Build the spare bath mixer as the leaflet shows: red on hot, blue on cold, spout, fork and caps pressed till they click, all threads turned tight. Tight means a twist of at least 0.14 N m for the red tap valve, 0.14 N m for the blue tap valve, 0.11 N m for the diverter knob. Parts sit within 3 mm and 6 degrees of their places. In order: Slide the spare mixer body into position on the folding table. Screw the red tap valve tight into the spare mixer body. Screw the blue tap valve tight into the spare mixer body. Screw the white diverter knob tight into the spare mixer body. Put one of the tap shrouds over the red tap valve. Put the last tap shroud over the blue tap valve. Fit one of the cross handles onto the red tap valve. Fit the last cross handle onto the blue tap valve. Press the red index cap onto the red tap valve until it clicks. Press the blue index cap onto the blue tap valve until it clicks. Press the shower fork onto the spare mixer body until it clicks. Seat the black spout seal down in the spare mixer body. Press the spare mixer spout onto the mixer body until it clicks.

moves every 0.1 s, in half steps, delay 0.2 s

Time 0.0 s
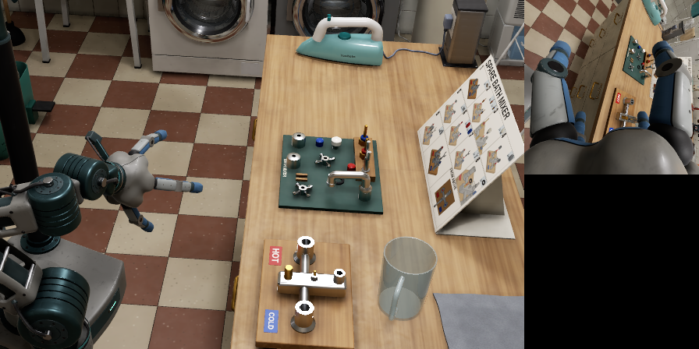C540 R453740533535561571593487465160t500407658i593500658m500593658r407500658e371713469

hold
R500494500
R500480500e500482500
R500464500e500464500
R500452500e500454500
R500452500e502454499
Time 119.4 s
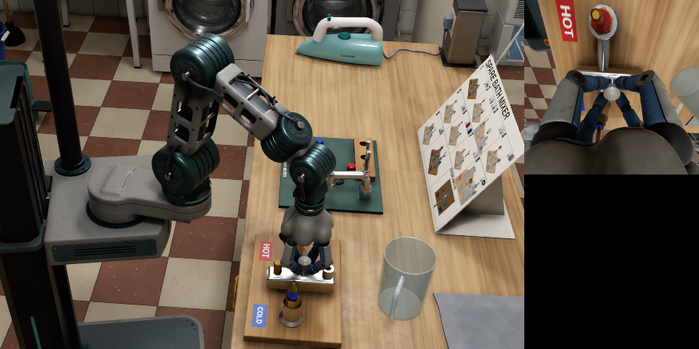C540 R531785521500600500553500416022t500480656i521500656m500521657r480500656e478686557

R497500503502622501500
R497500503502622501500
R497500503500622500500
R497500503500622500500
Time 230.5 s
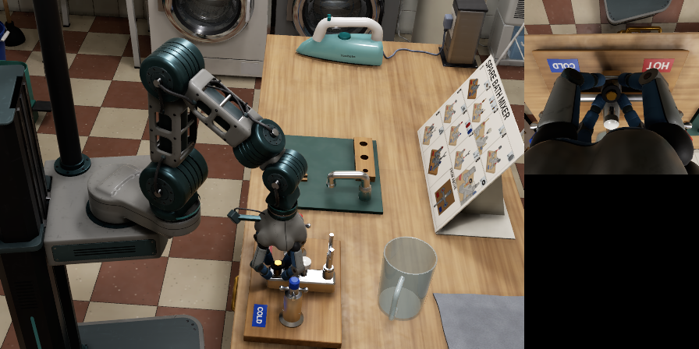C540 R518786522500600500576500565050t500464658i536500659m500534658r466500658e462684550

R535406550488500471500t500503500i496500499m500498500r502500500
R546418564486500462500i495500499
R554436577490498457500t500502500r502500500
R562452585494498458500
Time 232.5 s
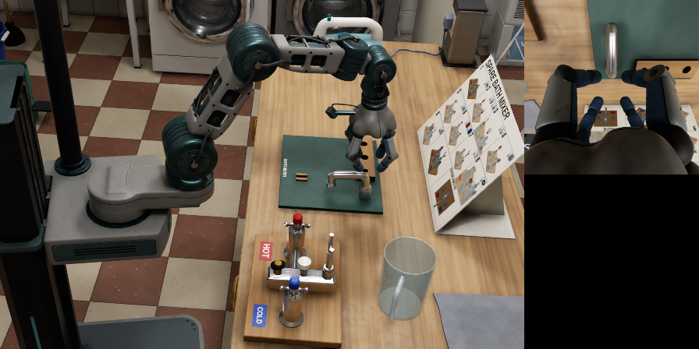C540 R575776598506600500575496566052t500464657i535500657m500536657r464500657e502695583

hold
hold
hold
R498512499
R498528501
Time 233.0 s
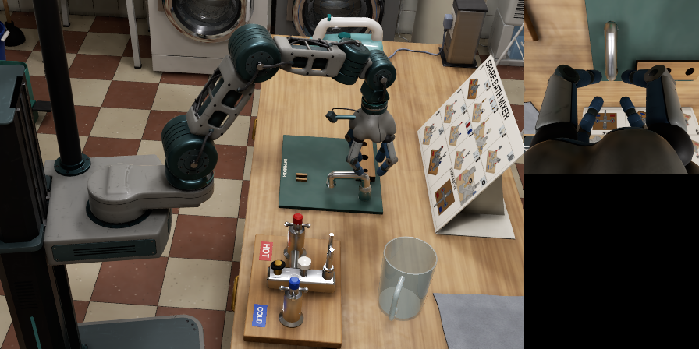C540 R575777598506600500575496566052t500464657i535500657m500536657r464500657e502695583

R498538499
R500542500
R500548500
R500550500
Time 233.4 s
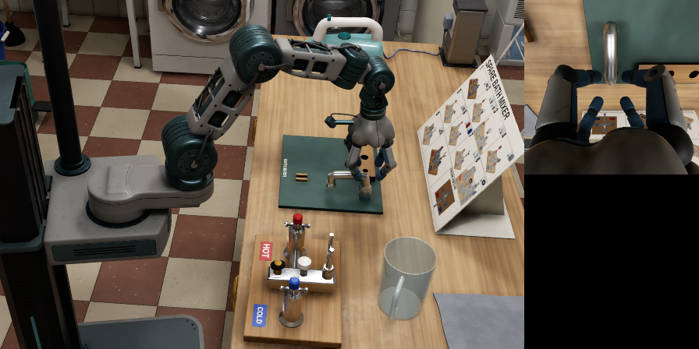C540 R575782599506600500575495566052t500464657i535500657m500536657r464500657e503695584

R498548499
R498542499t500505500i495500500m500495500r504500500
R500534500
R500524500i495500500m500495500r504500500
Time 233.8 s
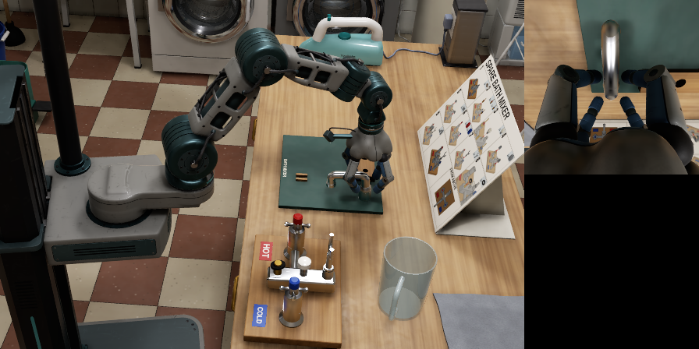C540 R574793599506600500575496566052t500465658i535500657m500536657r465500657e507698584

R500512500t500503499i496500499m500496499r504500499
Rt500508497i488500496m500488496r512500496
Rt500503499i495500499m500495499r504500499
Rt500506498i490500496m500490496r510500497
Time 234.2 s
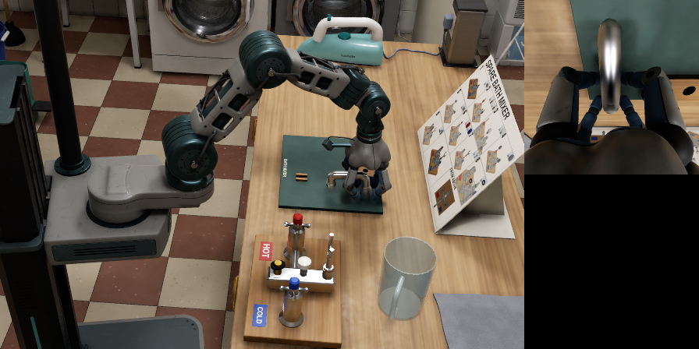C540 R574798599506600500575495566041t500470657i529500657m500530657r470500657e508699585

Rt500501502i503500502m500500502r495500502
Ri505500502m500505502
R500500500t500499500i498500500m500499500r503500500
Rt500507496i486500494m500487494r515500494
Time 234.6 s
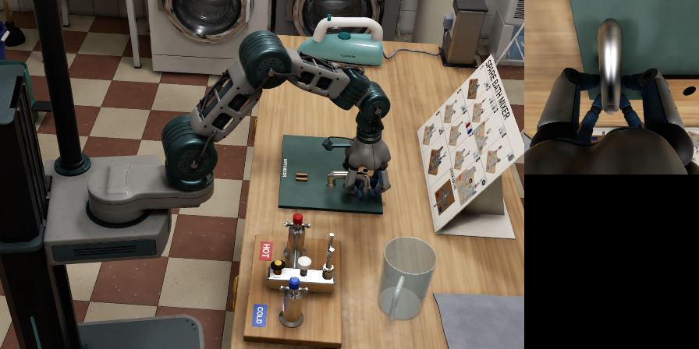C540 R574798599506600500575495566030t500475657i524500656m500524656r474500656e508699585

Rt500515492i474500487m500475487r527500487
Rt500515493i476500488m500476488r524500488
Rm500478489
hold
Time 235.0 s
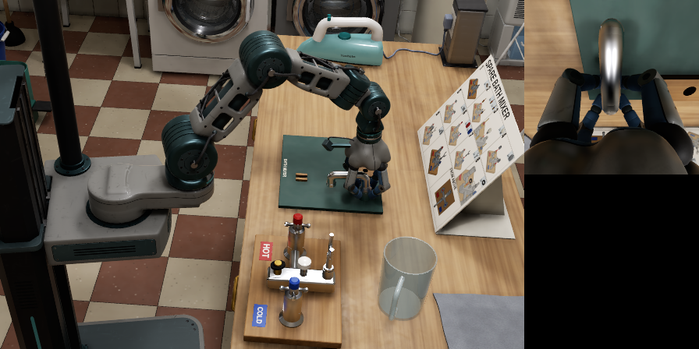C540 R575798599506600500575495566026t500477655i522500655m500522655r476500656e508699585

hold
Rt500507497i489500495m500489495r512500495
R500498500t500500499i500500499m500500499r500500499
R500496500t500498500i502500500m500502500r498500500
Rt500496500i504500500m500504500r496500500
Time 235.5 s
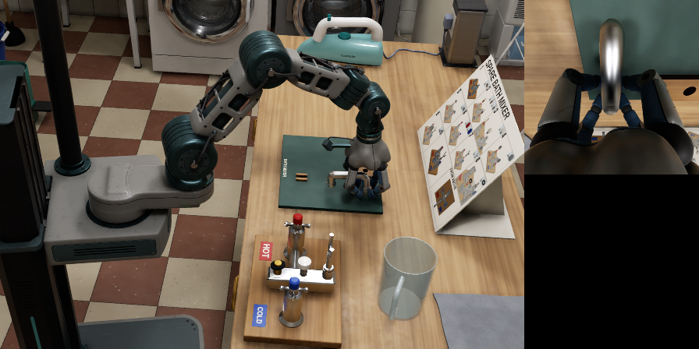C540 R574798599506600500575495566027t500476655i522500656m500523656r476500656e508699585

R500496500t500493501i509500501m500508501r493500501
R500492500t500491501i510500501m500509501r492500501
R498468499t500494501m500507501r494500501
R499440498t500504501i495500501m500496501r504500501
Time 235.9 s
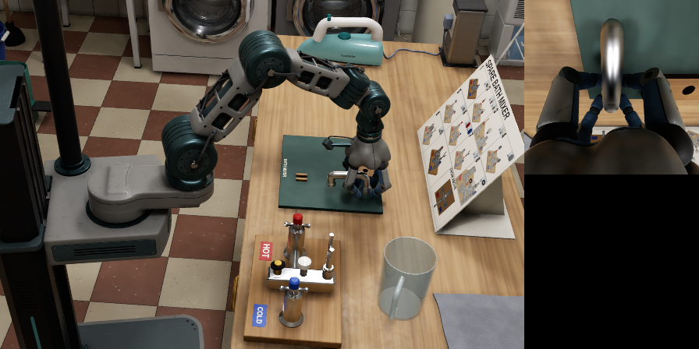C540 R575797599506600500575495566042t500469656i530500657m500530656r469500656e508699585

R494412492501500496500t500510501i489500501m500490501r510500501
R485396481503500489500t500510501m500489501r511500501
R467398459503500476500t500511500i495500500m500490500r511500500
R449412439505500464500t500507497i489500495m500490495r511500495
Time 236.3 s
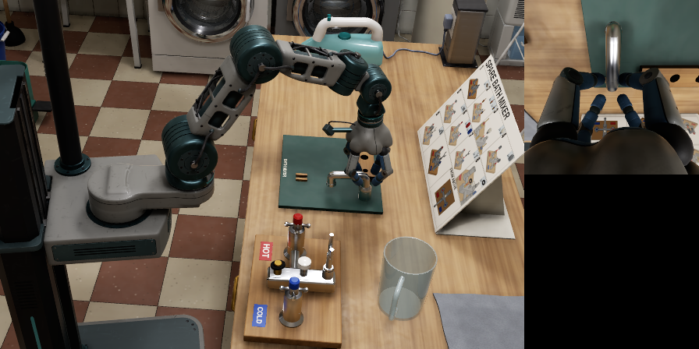C540 R573780597510599501575492566030t500475658i524500658m500524658r475500658e499693582

R435436424503500457500t500513493i478500489m500480489r520500489
R428458414498500458500t500502500i496500499m500497499r503500499
R424478406494502465500t500505498i493500497m500492497r508500497
R421492401491502474500t500509496i488500493m500486493r514500493
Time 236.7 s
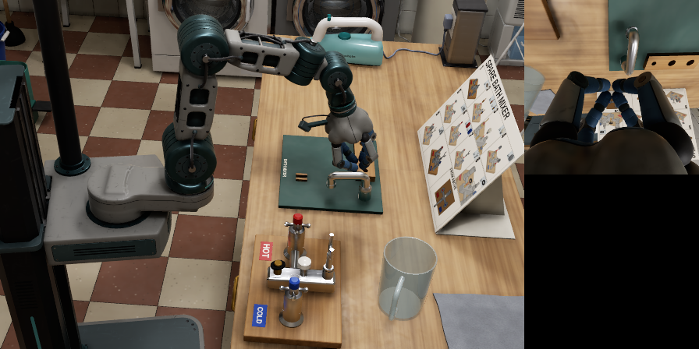C540 R562765581539592503569469565006t500486654i511500653m500512653r489500652e468684570

R420500399489504488500t500497503i505500504m500505504r494500504
R420502399489504501500t500495503i505500503m500504503r495500503
R422502399490504514500t500493503i508500504m500507504r493500504
R422500399489504522500t500498501i504500502m500504502
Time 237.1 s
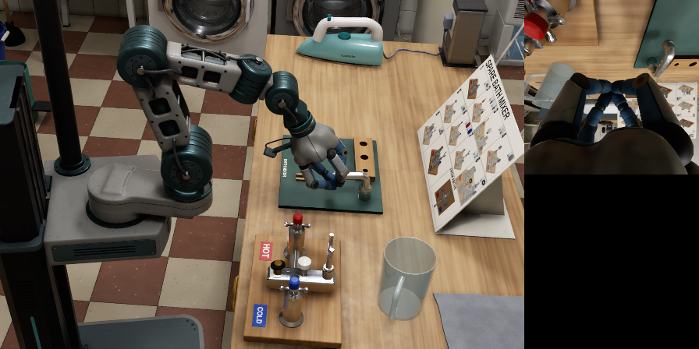C540 R546764560550586496566465566010t500485656i514500655m500514656r486500655e444689564

R424500400495504532500
R429502403501504540500
R437512410506502543500
R446528421510500545500
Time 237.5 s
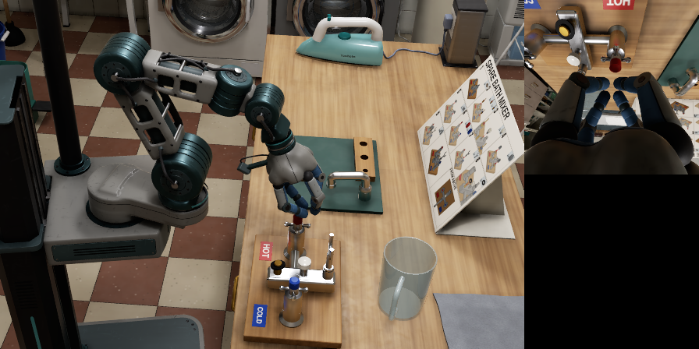C540 R530765538532594491573481566016t500482657i518500657m500517657r483500657e440689561

R455548434513500541500
R466562448513502533500
R478560468508502521500
R487548488503500509500
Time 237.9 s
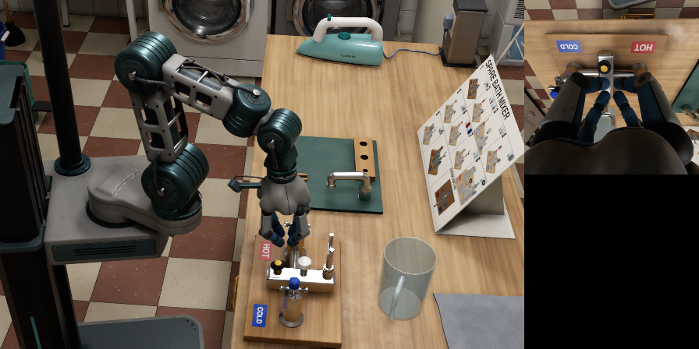C540 R519774524504600499576497565016t500482657i518500657m500517657r483500657e455685553

R495526496
R498508499
hold
hold
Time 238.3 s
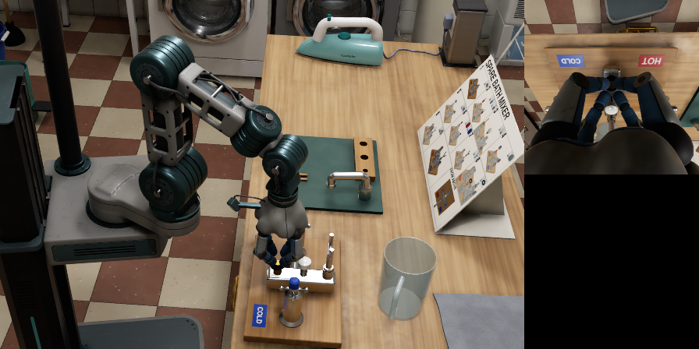C540 R518781522500600501576500565016t500482657i518500657m500517657r483500657e459684550

hold
hold
R500508500
R500516500
R500520500
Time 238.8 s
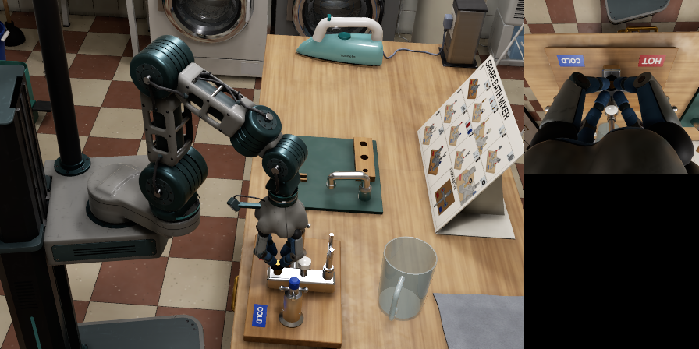C540 R518781522500600500576500565016t500482657i518500657m500517657r483500657e459684550

R500518500
R498516501
R498518501
R499522502
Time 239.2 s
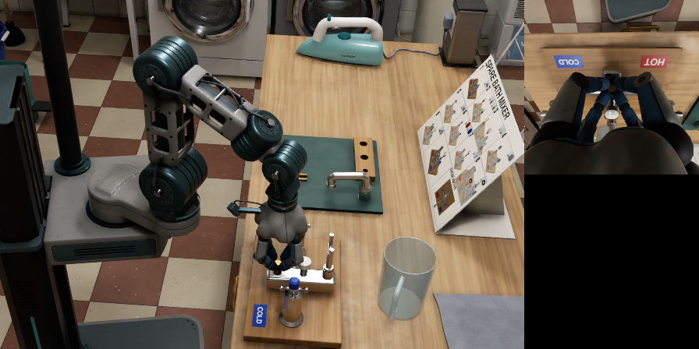C540 R518784522501600500576500565015t500483657i518500657m500517657r483500657e461684550

R499526502r499500500
R499526502
R499526502t500499501r499500501
R499524502i499500500
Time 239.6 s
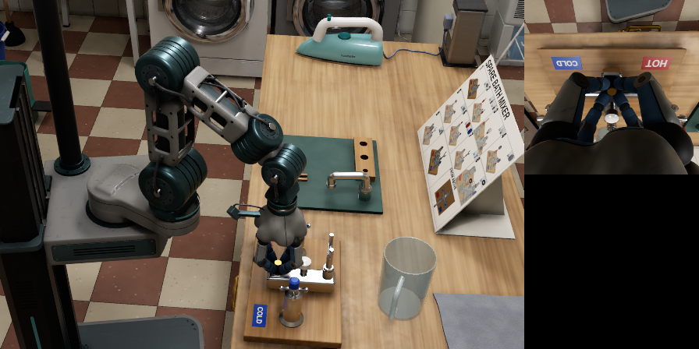C540 R518787522501600500576500565015t500483657i518500657m500517657r482500657e462684549

R499522502m500501501
R498518501
hold
hold
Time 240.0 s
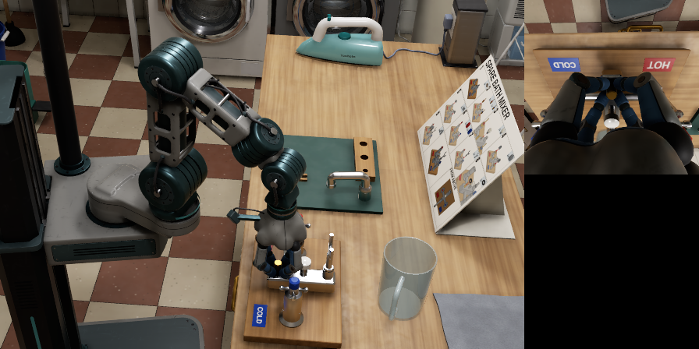C540 R518789522501600500576500565016t500483657i518500657m500517657r482500658e463684548

Rm500501501
R499516502
R499520502i499500501
hold
R499520502t500498501
